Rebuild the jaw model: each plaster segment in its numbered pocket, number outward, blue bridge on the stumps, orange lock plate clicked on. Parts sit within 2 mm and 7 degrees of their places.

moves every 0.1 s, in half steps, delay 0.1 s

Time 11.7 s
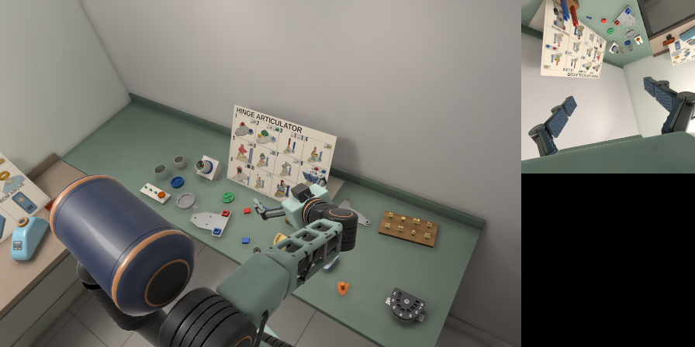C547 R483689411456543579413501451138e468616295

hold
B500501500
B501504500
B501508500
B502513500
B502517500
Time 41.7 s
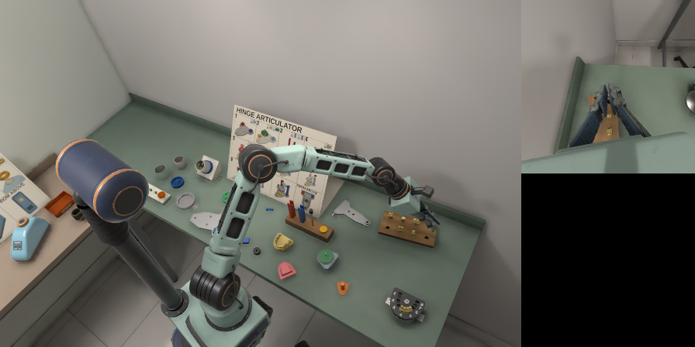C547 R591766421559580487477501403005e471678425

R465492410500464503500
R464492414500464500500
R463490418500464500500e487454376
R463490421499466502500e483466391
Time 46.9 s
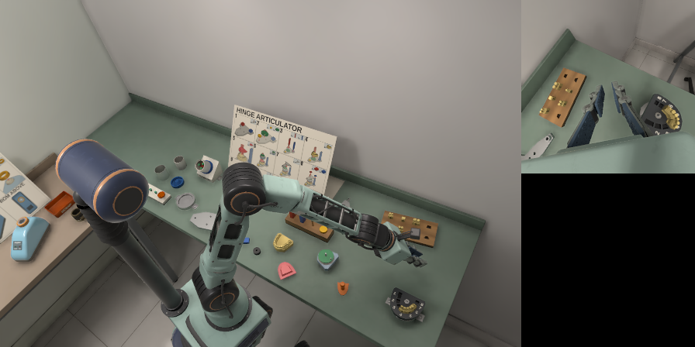C547 R575772399559580508514500401020e467658387

R512504571500526500500e485536618
R512504575498526499500e480546622
R512506585500532500500e472564636
R511506600500538500500e466588648
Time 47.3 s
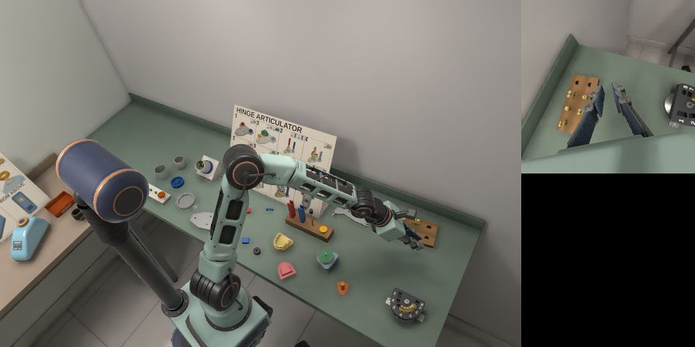C547 R577773414559580497494501400020e464665411

R507508609500538500500e463606642
R501512610501538498500e469614621
R498520598500534497500e481606590
R497530585500528497500e494592562
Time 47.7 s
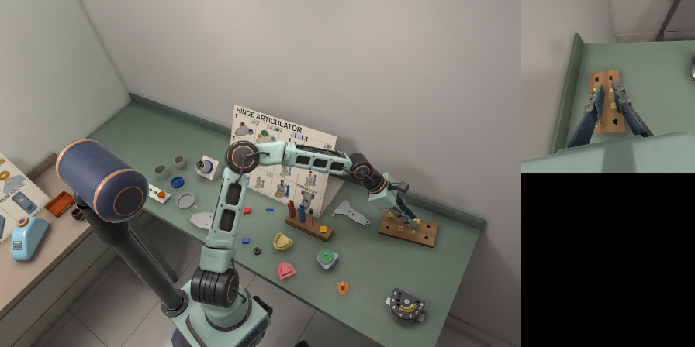C547 R578775437556581481466501406020e457686440

R497534552501516498500e501562536
R497532525e503532517
R499520504
R501508498502500501500
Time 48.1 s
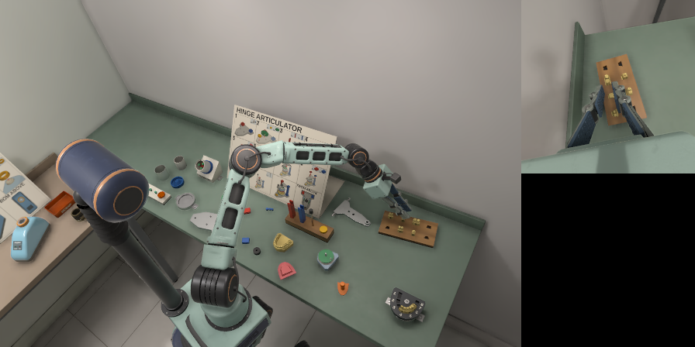C547 R578781447554580475457500410020e457701450

hold
R500500500500500500500
hold
R500500500
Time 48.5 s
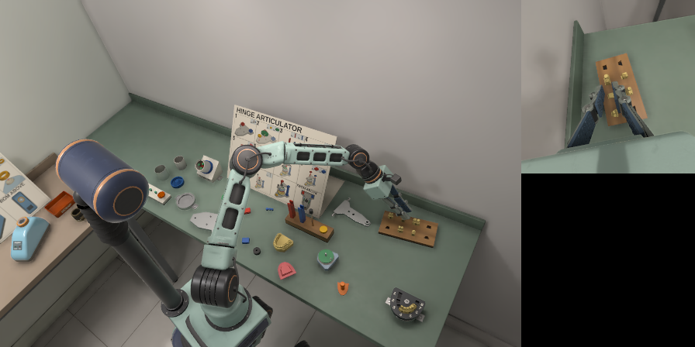C547 R578782447554580475457500410020e457701450

R501506498
R501516498
R500526500
R500526500
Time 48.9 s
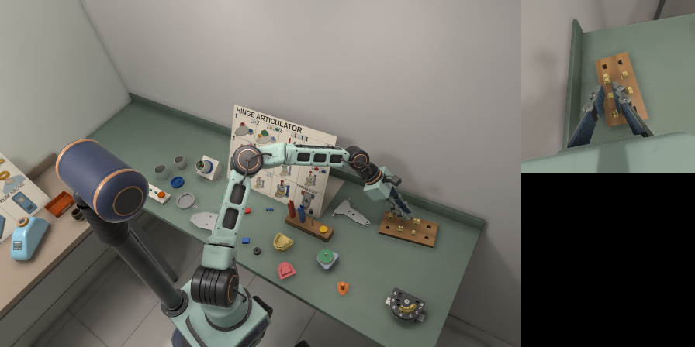C547 R578784447554580475457500410020e457702450

R500522500
R500514500
R500508500
hold
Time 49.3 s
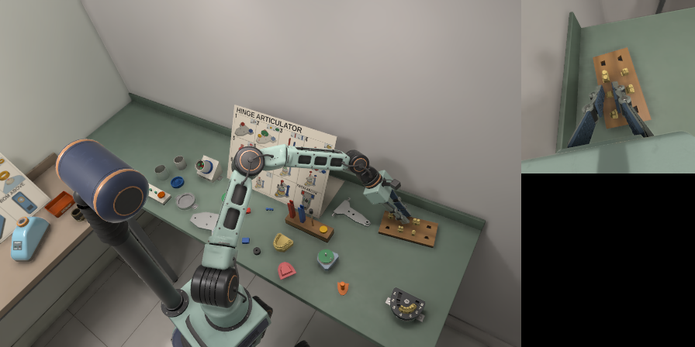C547 R578788447554580475457500410020e458704451

hold
R499500502500500500488
hold
hold
hold
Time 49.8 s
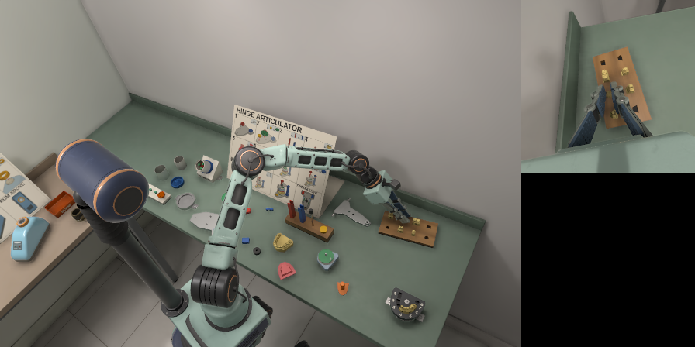C547 R578788447554580475457500410013e458705451

hold
R500500500500500500495
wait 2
R501484498
R500464497
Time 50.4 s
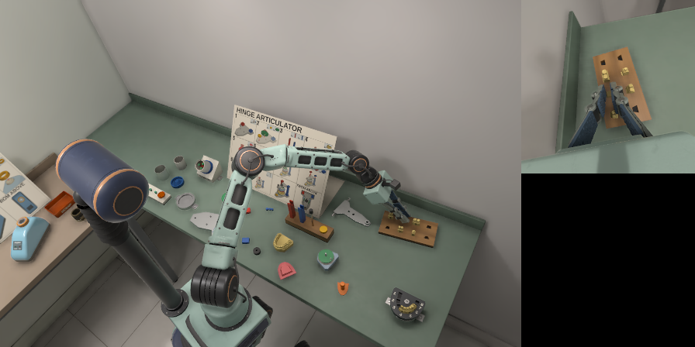C547 R578788447554580475457500410012e458705451

R499444487500492500500
R502434474500482500500
R505438452500472500500
R506452435500466500500
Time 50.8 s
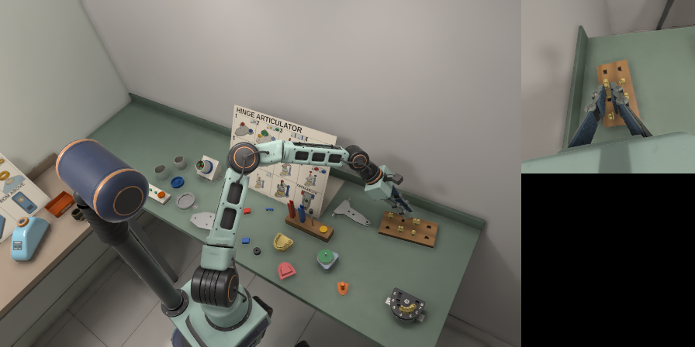C547 R578776443556580480465501406012e456695447

R503468421502464501500
R500480418500464503500
R499488417499462502500
R497490416500462500500
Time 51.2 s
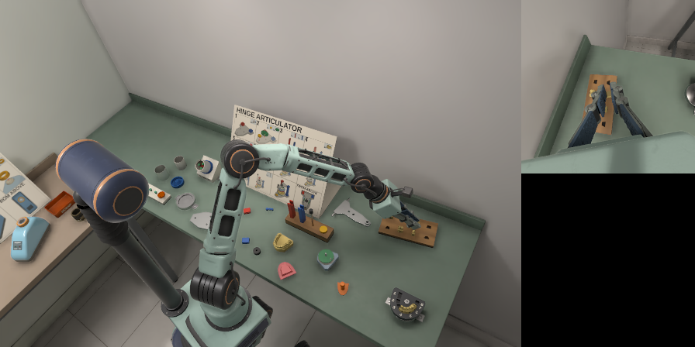C547 R579770426559580496492501400012e460673427

R493490421500464500500e529440362
R493490425500466500500e519458375
R490492426500466500500e513472388
R488492422499464502500e507480399
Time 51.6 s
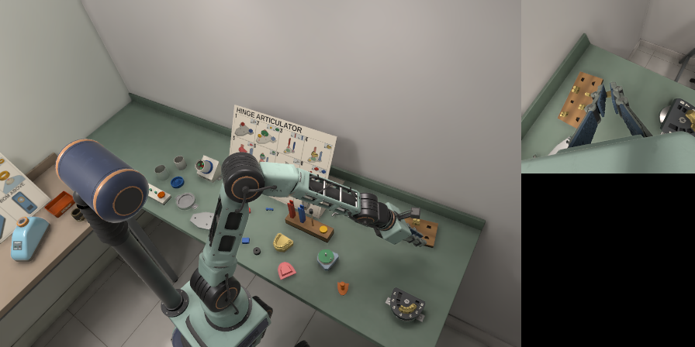C547 R577767409559580512518501402012e465660398

R486492421499462502500e507486409
R485494419500462500500e507492423
R481496417500462500500e507498436
R480496419500462500500
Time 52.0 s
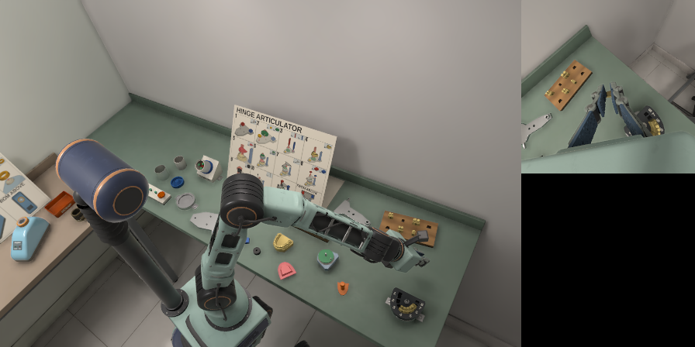C547 R574766392554580528545501411012e467657378

R477502419500462500500
R476508418500460500500
R478520429500468500500
R483538448499480502500
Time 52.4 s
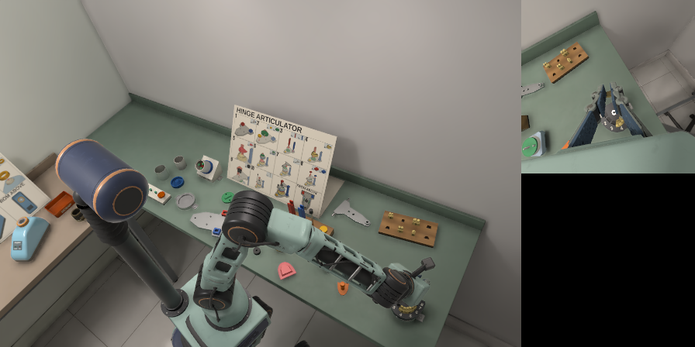C547 R569766375544579542568501427012e470658367

R490546473497490500500
R497544488
R500532497
R500516500
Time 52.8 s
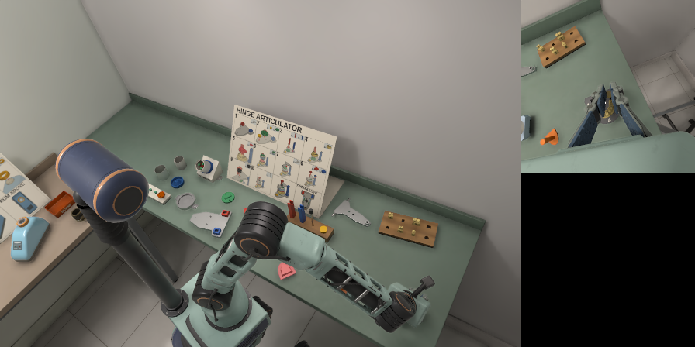C547 R568775369541580545573501432012e476662362

hold
hold
hold
R498500499
R497502498
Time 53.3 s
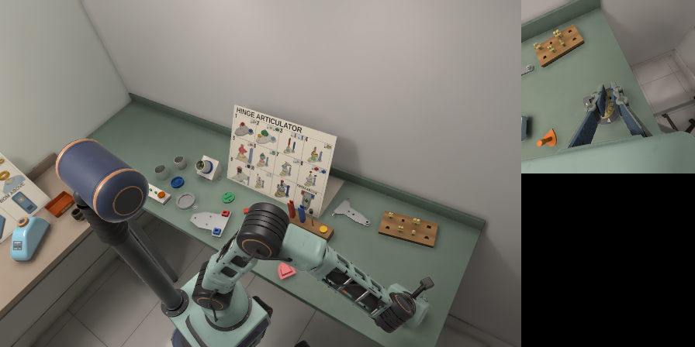C547 R568776369541580544573500432012e477663362

R498504496
R498504496
R498506496
R498508499
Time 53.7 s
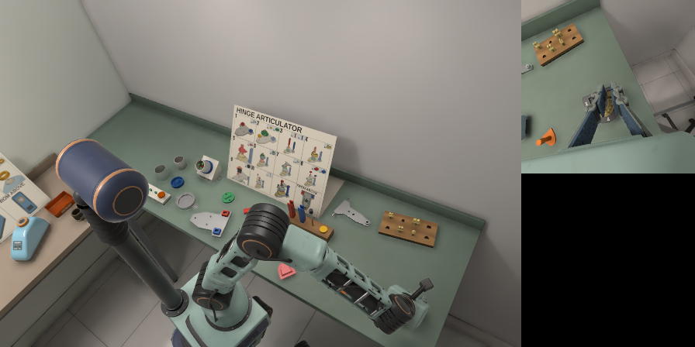C547 R567777369541580544573500432012e477663361

R500510500
R500510500
R500510500
R500510500
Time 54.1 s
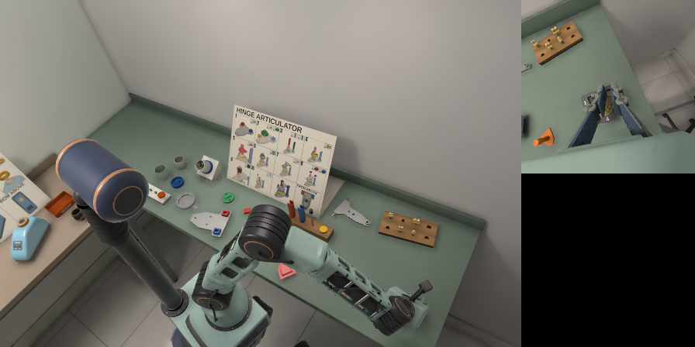C547 R567778369541580544573500432012e478663361

R500510500
hold
hold
R500502500500500500510
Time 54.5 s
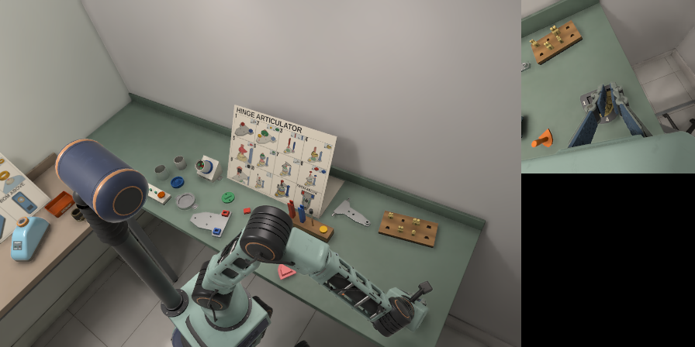C547 R567780369541579544573500432012e479664360

R500500500500500500509
hold
R500498500
hold
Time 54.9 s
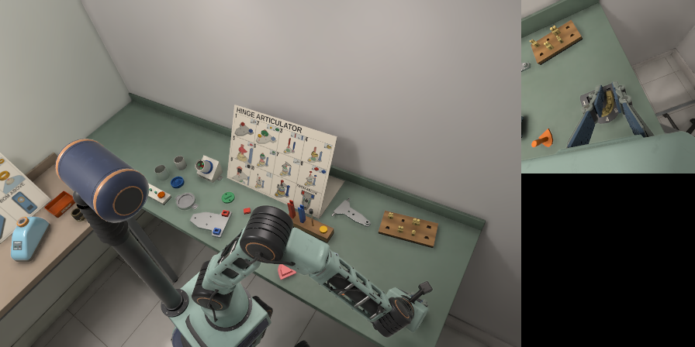C547 R567780369541579545573501432022e479664360

hold
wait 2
R500488500
R500474503500502500500
R509464519500508500500
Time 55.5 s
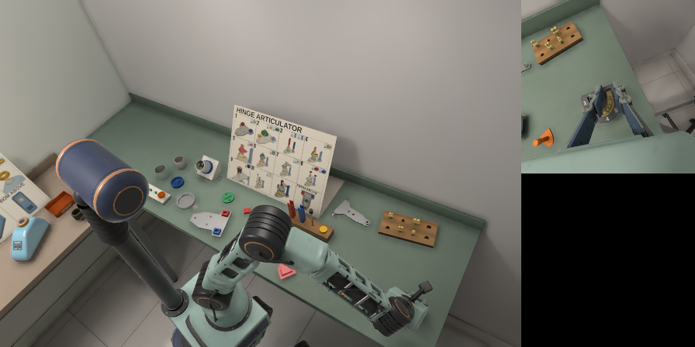C547 R567778369541579544573500431021e478664361

R516462536500518500500
R519472551500528500500
R522482561500534500500
R523494567500538500500
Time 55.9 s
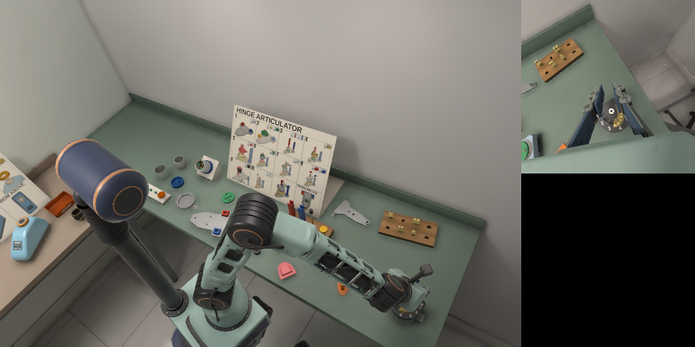C547 R570771377548580537561501421021e472660366

R522500565500538500500
R522502565500538500500
R520504564500538500500
R518506563500536500500
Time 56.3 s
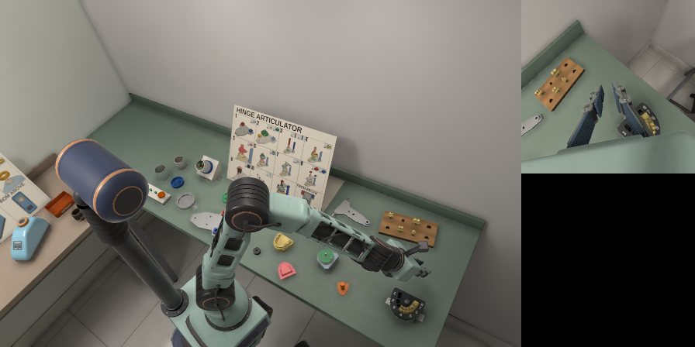C547 R575771391556580522536501407021e469658376

R515506561500534500500
R515504558500532500500e492520603
R514504559500532500500e487528609
R512506561501534498500
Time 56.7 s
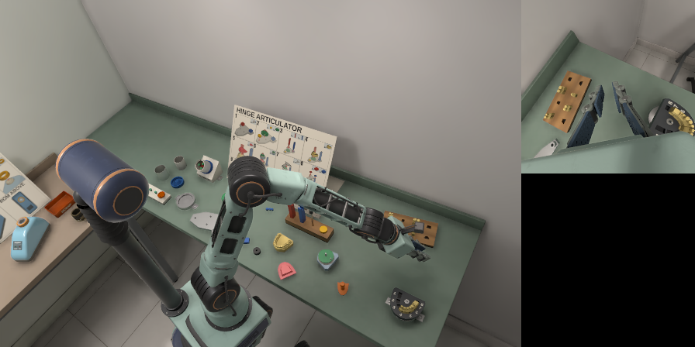C547 R578772404559580508512501401021e469661395

R512506565501536498500
R512506571500538500500
R511508573500540500500e470594639
R510512571500538497500e475600616
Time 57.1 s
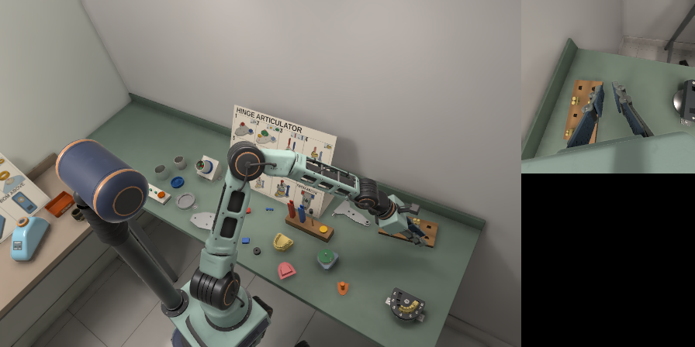C547 R581774418558581492485501401021e464673424

R507522565500534497500e483600591
R505530561500528500500e491592570
R504532535500516500500
R502526511
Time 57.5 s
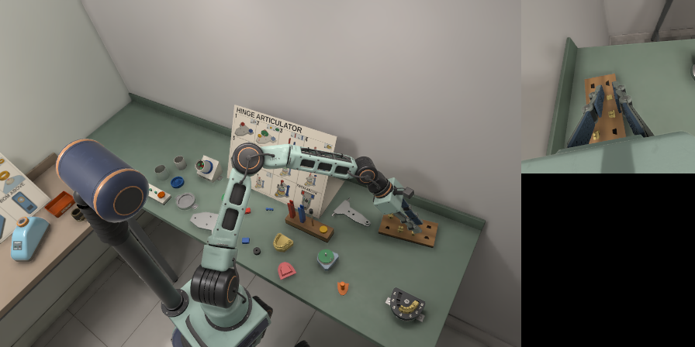C547 R582779432555580478462500407021e460694445

R500516500
hold
hold
hold
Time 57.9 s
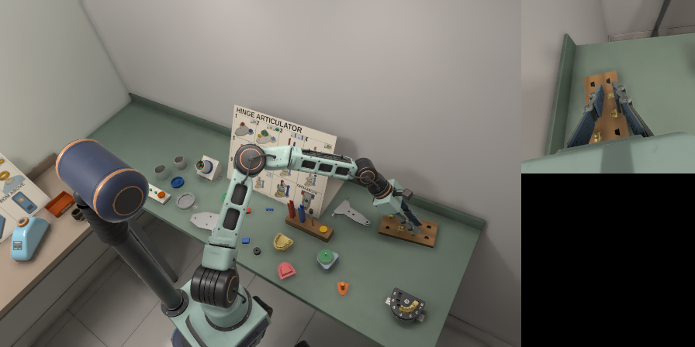C547 R582782432555580478462501408021e461698447

hold
R500510500
R500522500
R500526500
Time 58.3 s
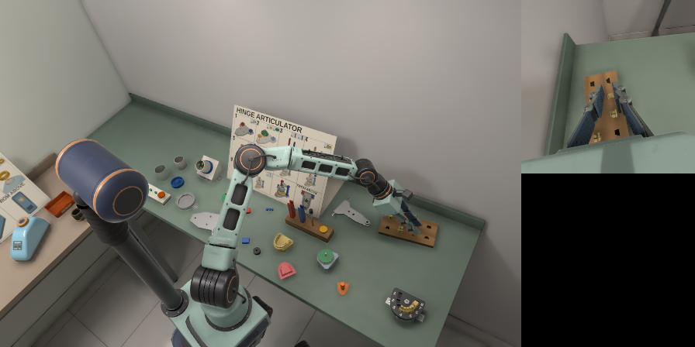C547 R582783432555580478462501408022e461698446

R500524500
R500518500
R500514500
hold
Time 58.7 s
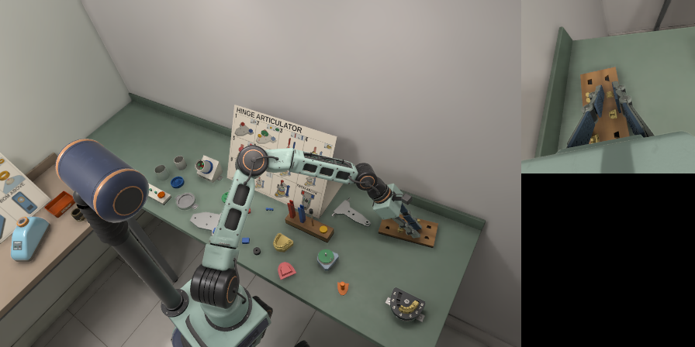C547 R583788432555580478462501408021e462700447

hold
hold
R500500500500500500487
hold
hold
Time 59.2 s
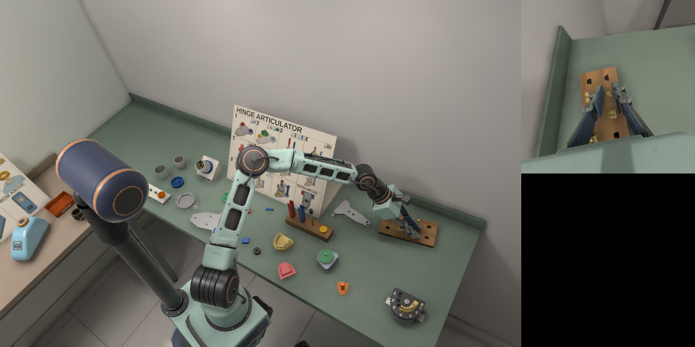C547 R582788432555580478462501408018e462701447

hold
hold
R500500500500500500495
hold
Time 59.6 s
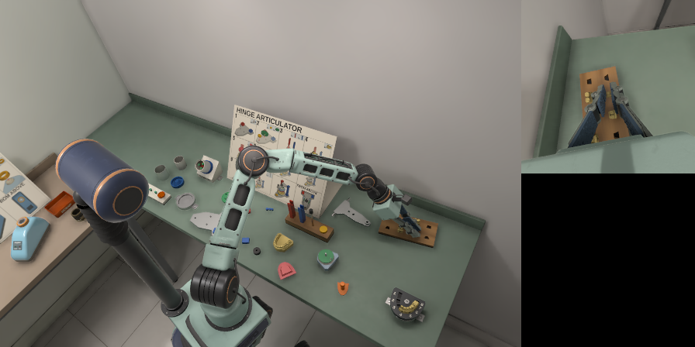C547 R582788432555580478462501408012e462701447

hold
R500484500
R498464499500498500500
R498446489500490500500
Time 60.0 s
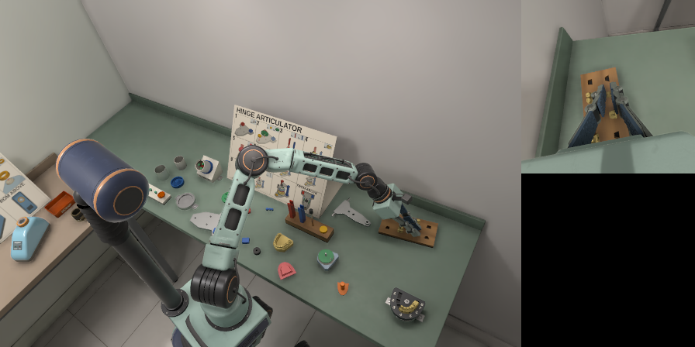C547 R582786432555580478462501408012e462700447

R499438477500480500500
R498442462502472501500
R497454450502466501500
R494468444500462500500
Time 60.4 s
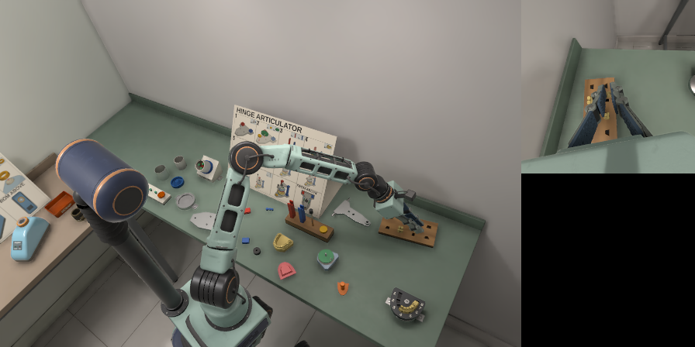C547 R582774426558580488478501403012e461685438

R493476438500460500500
R492484437500462500500
R490486436500462500500e522440365
R487488436499460502500e515458375
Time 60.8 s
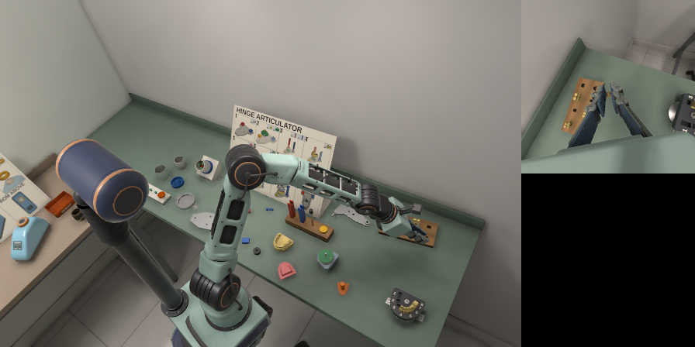C547 R581769413560580505506501400012e465666411

R486490435499460502500e513472388
R487490433502462501500e509482403
R486492435500460500500e509488413
R486494435500460500500e509494427
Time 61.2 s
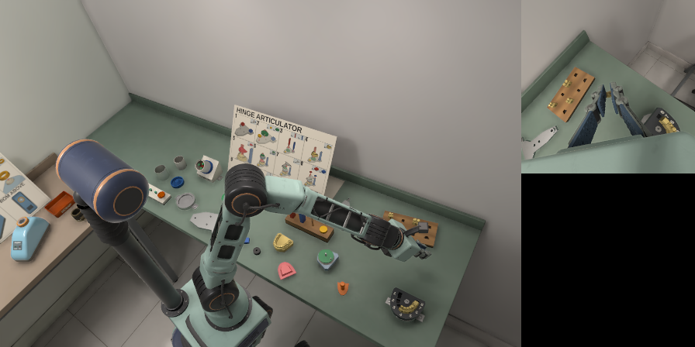C547 R578767399556580522535501406012e468659387

R484494434500460500500
R483496435500462500500
R480500439500462500500
R482504437499462502500
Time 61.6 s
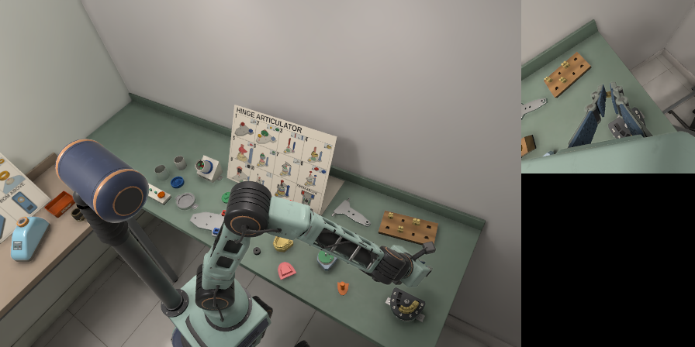C547 R574765385548579538560501420012e470658373

R482512437499462502500
R482528450500472500500
R486542462500482500500
R493546480
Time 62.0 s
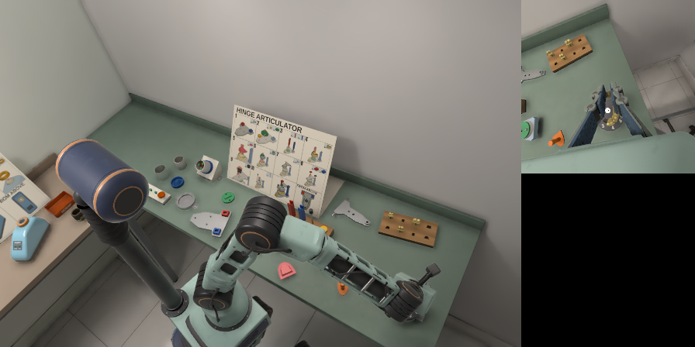C547 R570769373538579548578501437012e476662365

R498540493
R499524502
R499506502498500499500
R500500500
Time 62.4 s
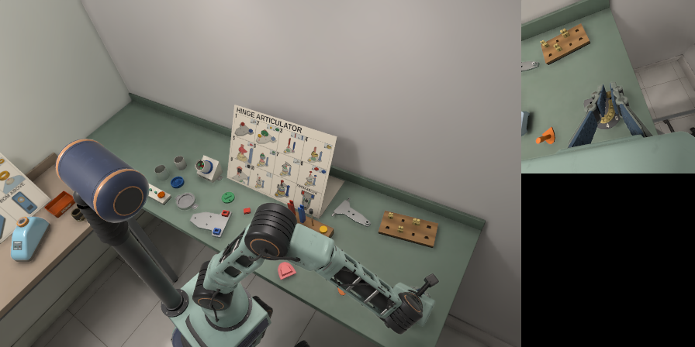C547 R570776372537579549579501439012e481665363

hold
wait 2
R498500499
R498502496
R498504496
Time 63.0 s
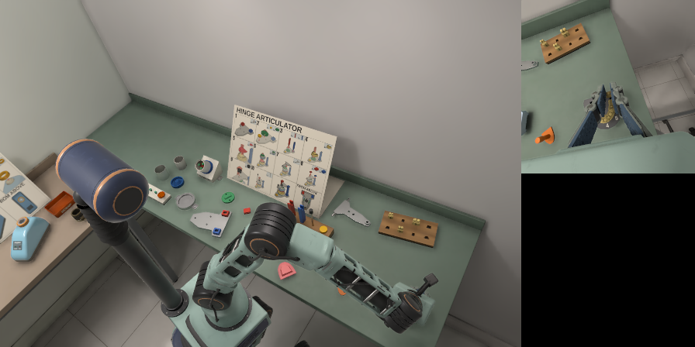C547 R570776372537580548579500439012e480665363

R498506496
R497508498
R498508499
R500510500
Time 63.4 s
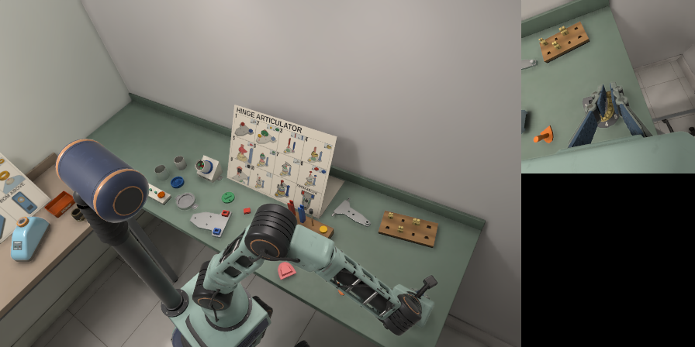C547 R569777371537579548579500439012e481665362

R500510500
R500510500
R500510500
R500510500
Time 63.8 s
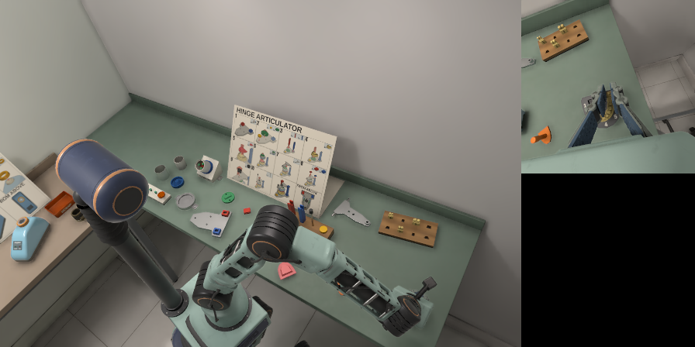C547 R569779371537579548579500439012e482666362

hold
hold
R500502500500500500510
R500500500500500500508
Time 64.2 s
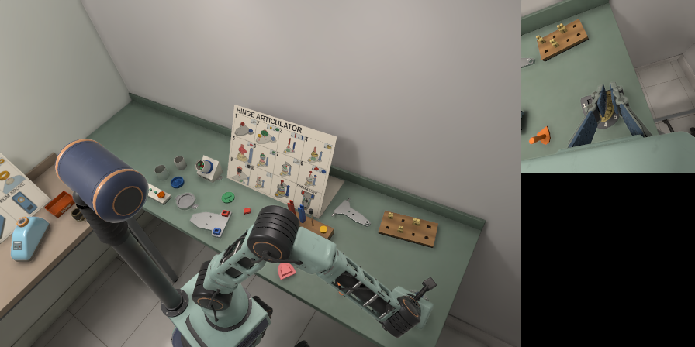C547 R569779371537579548579500439012e482666362

hold
hold
hold
hold
hold
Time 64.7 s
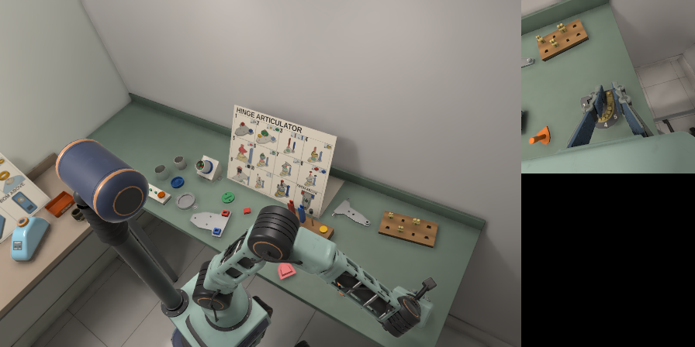C547 R569780371537579548579500439020e482666362

R500488500
R499476502
R502464511497496500500
R507462525494492498500
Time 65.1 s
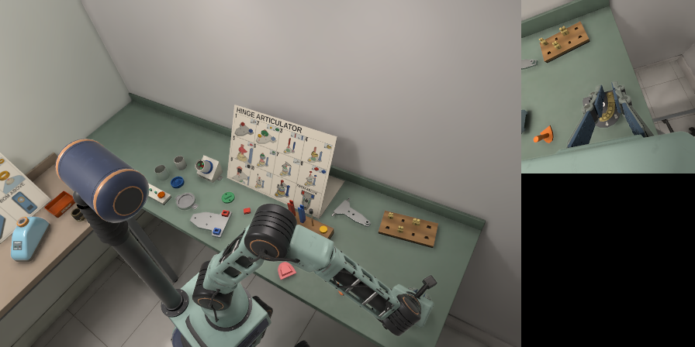C547 R569776371537579548579500439020e480665362

R511470543486482495500
R513484554480474493500
R513494557479472492500
R511496555479470492500
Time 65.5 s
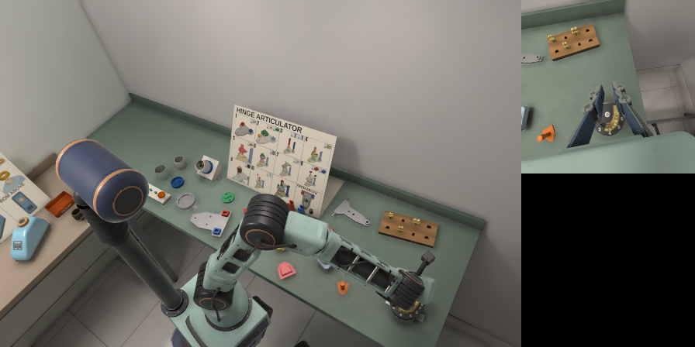C547 R571771381533583544587491452020e478663367

R509498556478468493500
R510502554479468495500
R507502555479468495500
R506502556479468495500
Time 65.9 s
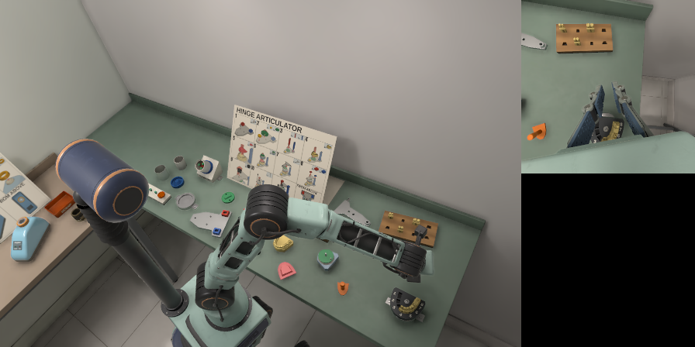C547 R573771393527589538595480477020e479663374

R504504555481468496500
R504504555481468496500
R503504557482466497500
R502504558482466497500
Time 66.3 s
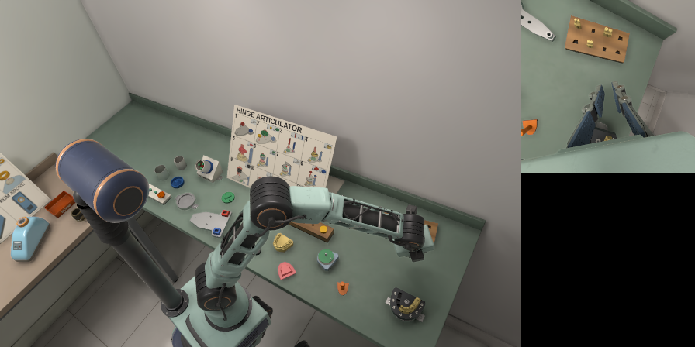C547 R574771405522593530597476504020e481665381

R501506556482466497500
R499504556484466498500
R496504556484466501500
R496504556484466501500
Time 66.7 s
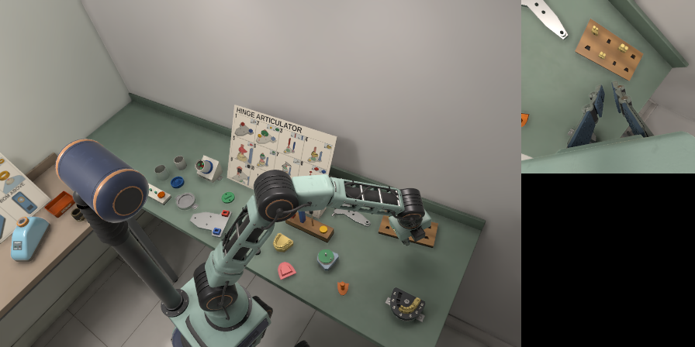C547 R574772417516596523592477532020e483668388

R494504555484466501500
R493504554484466501500
R491506556486464502500
R491506556488464503500e512526538
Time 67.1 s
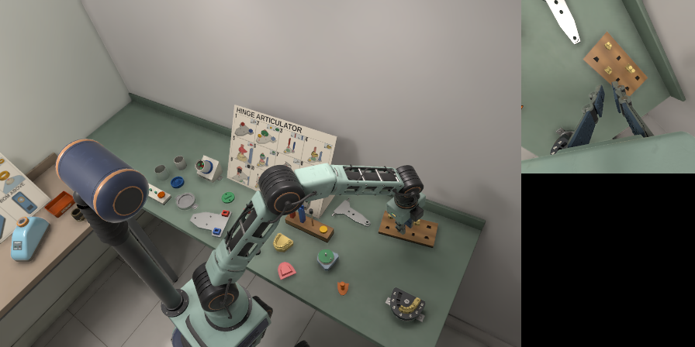C547 R572773429510598514580483557020e486672395

R489506552488466503500
R487506555488464503500
R485508554489464505500
R485512551488466506500
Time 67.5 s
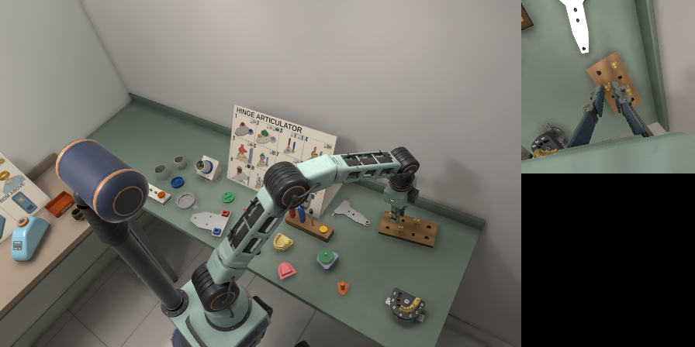C547 R570774441505600507562492578020e489678403

R485520551491468506500
R482526551494472505500
R486528532495484504500
R495526514
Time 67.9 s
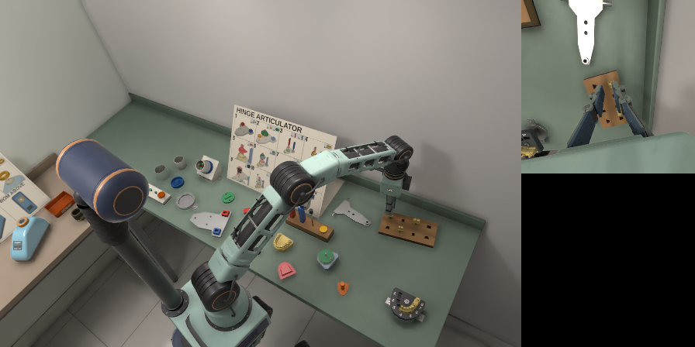C547 R566779452499600500543500590020e492685410

R500516503
hold
hold
hold
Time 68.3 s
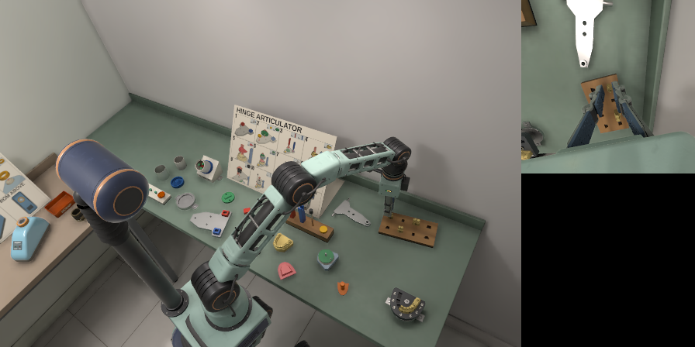C547 R566782452499600500542500591020e493688412

R500510500
R500522503
R500528503
R502526501
